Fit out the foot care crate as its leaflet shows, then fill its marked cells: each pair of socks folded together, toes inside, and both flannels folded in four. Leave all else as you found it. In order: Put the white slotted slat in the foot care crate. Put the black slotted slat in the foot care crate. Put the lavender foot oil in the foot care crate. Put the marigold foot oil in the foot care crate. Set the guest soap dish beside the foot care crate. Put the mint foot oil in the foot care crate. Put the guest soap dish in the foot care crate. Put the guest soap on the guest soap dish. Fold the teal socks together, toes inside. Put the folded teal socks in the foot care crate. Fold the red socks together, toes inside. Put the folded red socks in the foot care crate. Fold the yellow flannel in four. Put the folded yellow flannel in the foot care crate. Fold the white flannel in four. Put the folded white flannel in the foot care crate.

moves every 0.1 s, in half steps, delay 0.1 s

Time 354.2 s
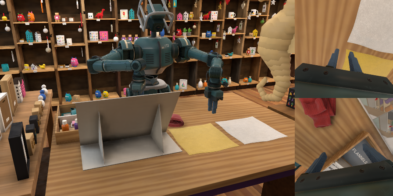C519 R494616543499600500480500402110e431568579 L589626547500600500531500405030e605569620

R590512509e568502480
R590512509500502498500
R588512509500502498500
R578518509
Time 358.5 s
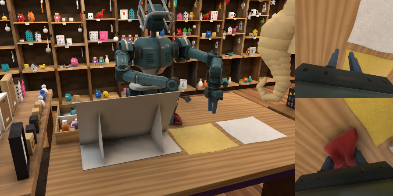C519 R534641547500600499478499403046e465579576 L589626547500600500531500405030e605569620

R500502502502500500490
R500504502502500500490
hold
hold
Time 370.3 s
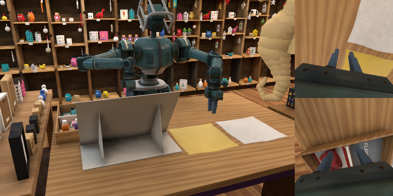C519 R478616561499600500530500405064e407567593 L589626547500600500531500405030e605569620

R588500451
R586502451498500498491
R580508454
R574514455498500498496
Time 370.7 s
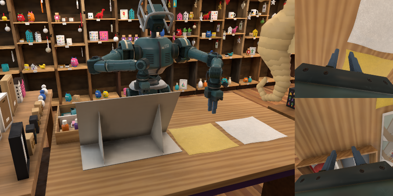C519 R496617551499600500530500405047e425568581 L589626547500600500531500405030e605569620

R568520455
R562524456498500498495
R560526457496500499500
R560526455496500499496 L500502498
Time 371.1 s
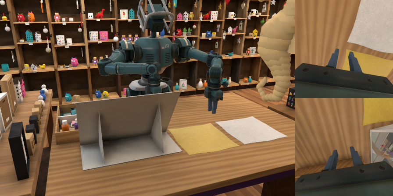C519 R512621540500600499530499405038e445570575 L589626547500600500531500405030e605569620

R560526457 L495510491
R558528457498500498496 L487518484
R555528460496500499500 L483522480498500498500
R549528462 L485522478
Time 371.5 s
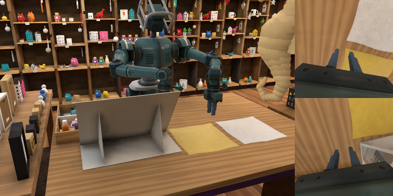C519 R524627531500600498530498405030e462572574 L587629544500600499531499405030e601571617

R539530466 L485522478
R530534469 L485522478498500500500
R522534472 L483522478
R517532477 L485520480496500499500
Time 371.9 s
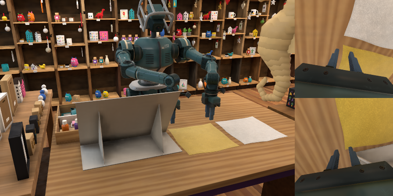C519 R532633525500600497530497405030e476573577 L584634539500600498531498405030e593573614

R510520486 L490514487
hold
hold
R500500498
hold
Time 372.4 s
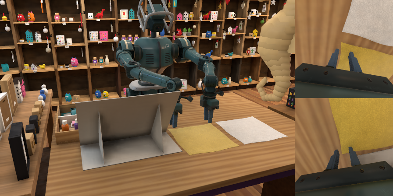C519 R533636523500600496530497405030e480574578 L582636538501600497531497405030e590573613

R500500500
hold
R500508500 L500508500502500500500
R502518500502500500500 L500516498
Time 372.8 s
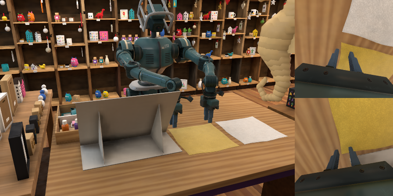C519 R533636523500600496530496405030e480574578 L583636537501600497531497405030e589573613

R502524500 L499522496502500502500
R502520498502500502500 L499520496502500502500
R500512498 L500512498
hold
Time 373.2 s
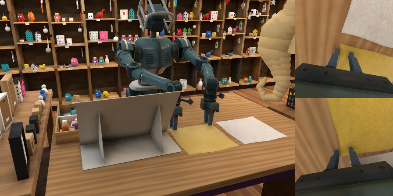C519 R533640523500600498530498405030e483576579 L583640537500600499531499405030e584575612

hold
hold
R500502500
R500504500 L500504500
R500506500 L500506500
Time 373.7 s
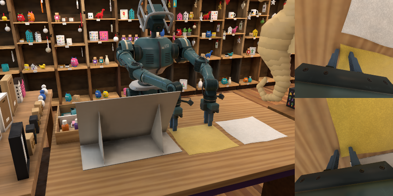C519 R533641523500600498530498405030e484576579 L583640537500600499531499405030e584575612

L498508500
R500504500500500500470 L498506500500500500470
hold
hold
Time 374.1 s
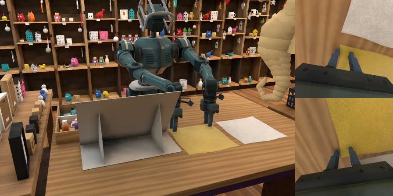C519 R533642523500600498530498405023e484576580 L583641537501600498531498405022e583575612

L500506502
R500504500
R500506500
hold
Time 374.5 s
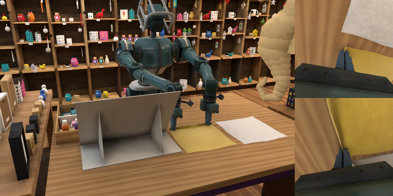C519 R533641523500600498530498405002e484576580 L582641537501600498531498405003e583575612

hold
L500508500
hold
hold
hold
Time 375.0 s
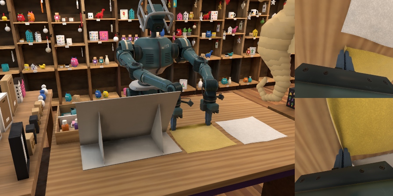C519 R533642523500600497530498405002e484576580 L582641537501600498531498405003e582575612

R499500508502498498500 L497500509
R495492519 L495494519
R490488530 L493490531
R488486538502500500500 L488486540
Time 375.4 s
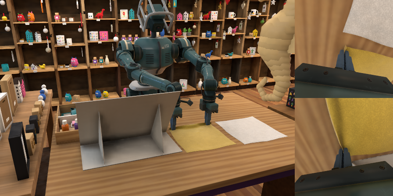C519 R533641525501600498531498405002e476577577 L582640539501600498531498405003e592575614

R483492547 L485490551502502502500
R480496556 L485494559
R481498560 L481498563
R481498561 L479498564
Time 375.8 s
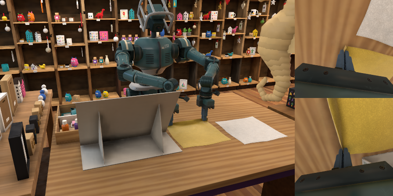C519 R529639536501600499531498405002e463578576 L578638550501600499530499405003e606576621

R479498562502500502500 L479500564
R479500562 L481500563502502502500
R479500562 L481500563
R479500562 L481498563
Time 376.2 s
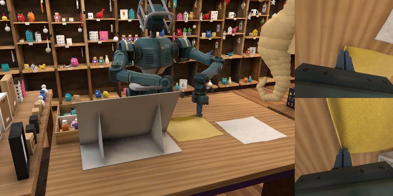C519 R525639549501600499531499405002e453579576 L574638563500600499529499404003e615576627

R479498562 L479498564502502500500
R479498562 L481498563
R479500562 L481498563
R479500562 L481498563
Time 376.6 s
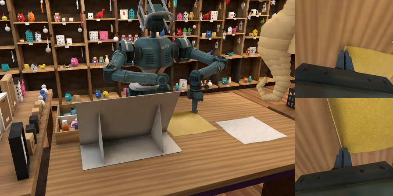C519 R520638563501600499531499405002e445580577 L570638577500600499529499404003e621577632

R479498562502500502500 L481500563502502502500
R481498561 L481500563
R481500561 L481498563
R480500558 L482498557
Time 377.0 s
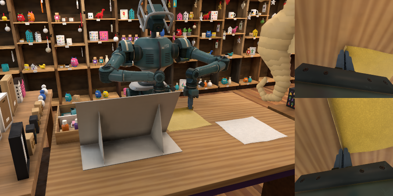C519 R516638576501600500531500405002e440581578 L565637590499600500528500404003e624578637

R488500538 L489498536502502500500
L496500515
L500500502502500500500
hold
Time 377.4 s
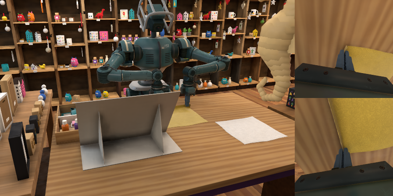C519 R514638583501600501531500405002e439581579 L563637597499600500527500404003e625578638

hold
R501478492 L503480491e499480494
R504458485 L504460485e499474492
R507452479 L507454479e499474492
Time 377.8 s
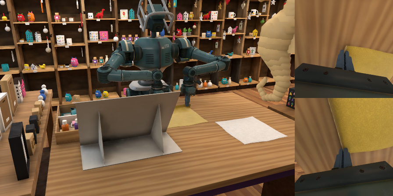C519 R514636582501600501531501405002e439580579 L563636596499600501527501404003e625577637

R508458474 L509460476
R509462468 L510462470
R511466466 L511466466500498498500
R513472464 L513470464
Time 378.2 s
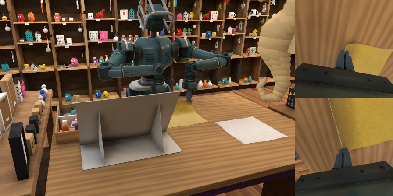C519 R516626576500600501531500405002e441575577 L565626590499600501528501404003e624571635

R514474459 L512476460
R514480456 L514480457
R513484454 L514486456
R515490453 L515490453
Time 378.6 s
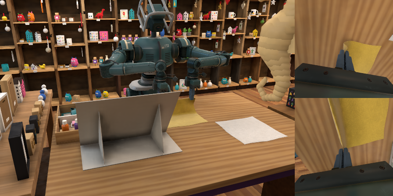C519 R519622568500600501531501405002e444573576 L568621583500600501528501404003e622569633

R515494451 L515494453498498500500
R515502451 L515500451
R515506451 L515506451
R515512451 L515512453500498498500
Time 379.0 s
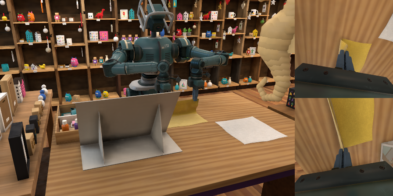C519 R522621557500600501531501405002e450571575 L571620571500600500529500404003e618568628

R515514453 L514516456
R516520455 L514522457
R514526457 L512526460
R512530460 L511530462
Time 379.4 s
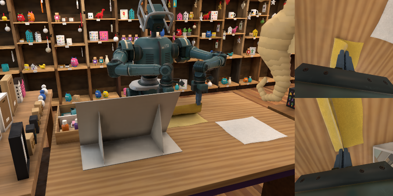C519 R526624547500600501531501405002e457572574 L574624562500600501530500405003e613570625

R511534464 L511534464500498500500
R511538468 L509538468
R508542473 L508542473
R507544477 L507544479
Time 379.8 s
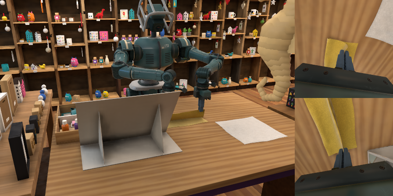C519 R528632539500600500531500405002e463575575 L576631555500600501531501405003e608573621

R506546483 L506546483
R505530491 L502530490
R501510496
R500500500
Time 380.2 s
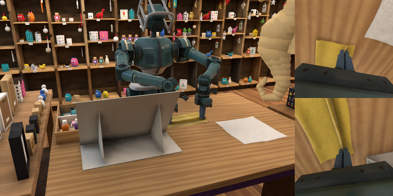C519 R529639536500600500531500405002e465578576 L577639552500600501531501405003e605576620

hold
hold
hold
R500500500500500500515 L500502500500500500515
hold
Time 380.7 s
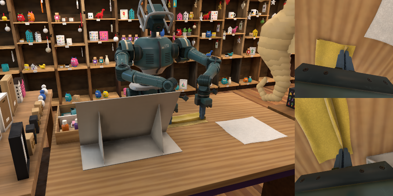C519 R529639536500600500531500405002e465578576 L577638552500600501531500405004e605576620

hold
hold
L500498500
hold
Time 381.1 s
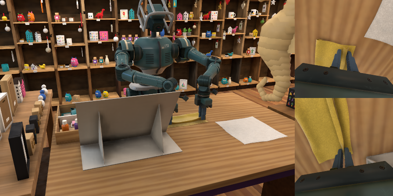C519 R529639536500600500531500405012e465578576 L577639552500600501531500405018e605576620

hold
hold
R502500498500500500509 L502500498500500500509
R501500494 L503500493
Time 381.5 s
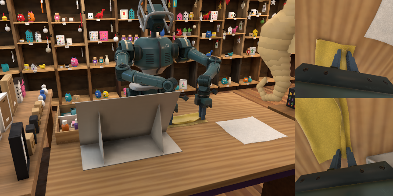C519 R529639536500600500531500405026e466578576 L578638552500600501531500405018e605576620

R504500489 L502500490
R506500485 L504502485
R506500483 L505502481
R505500481 L507502479
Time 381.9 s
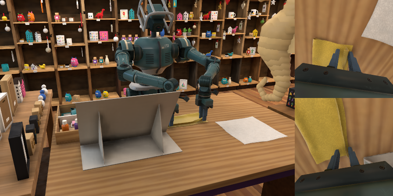C519 R530639533500600500531500405026e469577576 L579639549500600501531501405027e602576619

R505498481 L505498481
R508494483 L504492483
R504480487500502500503 L504480487498502500503
R503464493 L503464493498506500500
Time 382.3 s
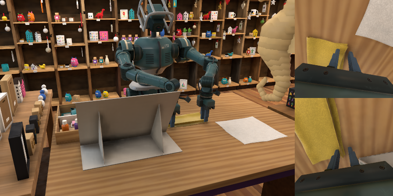C519 R531638529500600500531500405029e473576576 L579637545500600500530500405030e599575617

R500454498500504500500 L504456497500508500500
R494456501500506500500 L500458500500510500500
R486462502500514500500 L498470502500516500500
R479472505500524500500 L499480506500526498500
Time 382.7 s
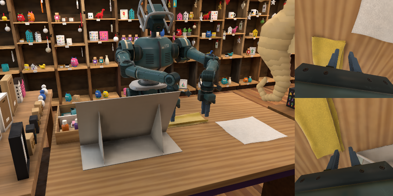C519 R530629529500600500525500403029e470572575 L580629545500600500522500402030e600571617

R471478506500532502503 L499490510500532500500
R467484509500534502500 L500498512500534500500
R465486509500536500500 L500500512500534500500
R463486510500536500500 L498502512500534500500
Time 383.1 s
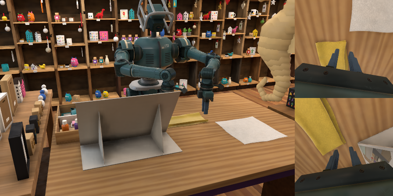C519 R523625531500600500501500400032e462571574 L579627547500600500498500400030e603570618

R463486510500534500500 L498500514500534500500
R463486510500534500500 L500502514500534500500
R463486510500534500503 L498500512500534500500
R463486510502534502500 L498500512500534500500
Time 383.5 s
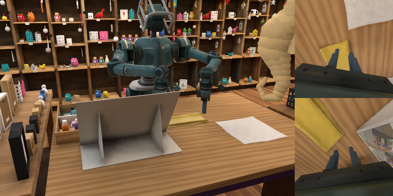C519 R516622533500600500479500402033e455570574 L579628550500600500476500403030e605570620

R465486509502534502500 L498500514500534500500
R462488506500534500500 L500502512500534500500
R458492502500534500500 L498502512500534500500
R455496499500534500500 L498500512500534500500
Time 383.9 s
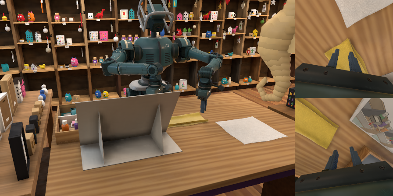C519 R508619534500600500455500411035e447570575 L579628553500600500453500412030e608570621

R457496496500534500500 L498500512500534500500
R457496494500534500500 L498500512500534500500
R455498495500534500500 L500500514500534500500
R454498493500534500500 L500502514500534500500
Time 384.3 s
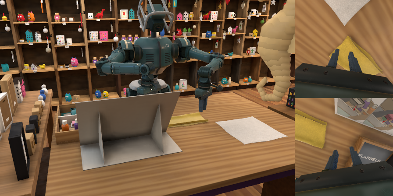C519 R498618533500600500432500427035e437570577 L578628556500600500430500429030e611570623

R454498493500534500500 L498502512500534500500
R454498493502534502500 L498502512500532500500
R455500495502534502500 L498506510500532500500
R455498495500534500500 L499512508500532500500
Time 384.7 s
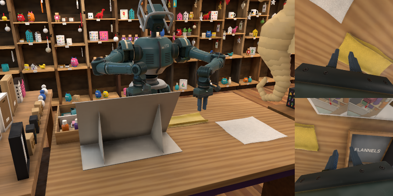C519 R488618532500600501416500446035e431570579 L578628558500600499415500448030e613570624

R452498493500534500500 L499520506500532500500
R452498493500534500500 L500526502500532500500
R465500495500528500500 L500524500500524500500
R484500498 L500512500500512500500
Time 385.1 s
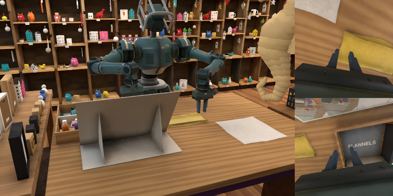C519 R479618531500600500405501468035e424570582 L578633559500600500405500468030e613572625

hold
hold
hold
L498508500500500502500
L498518500
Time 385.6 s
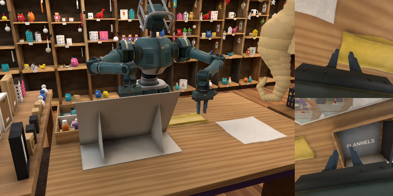C519 R479618531500600500405500469035e424570582 L578634559500600499405500469030e613573625

L498522500499500504500
L498520500
L500518498498500502500
L500518498500500502500
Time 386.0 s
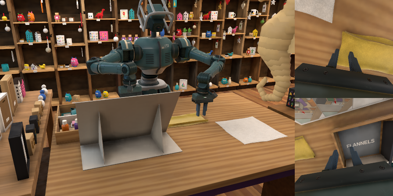C519 R479618531500600500405500469035e424570582 L578637559498600499405498469030e613575625

L500514500500500502500
hold
hold
hold
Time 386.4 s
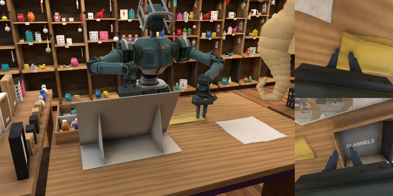C519 R479618531500600500405500469035e424570582 L578640559497600499405497469030e613576626

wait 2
L500502500
L500504500
L500508500
L500508500500500500490
L500508500500500500490
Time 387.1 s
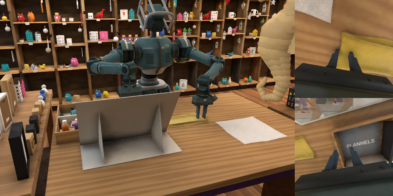C519 R479618531500600500405500469035e424569582 L578641559497600499405497469029e613576626

L498508500500500500490
L498508500500500500490
L498508500500500500491
R500500498 L498508500500500500495
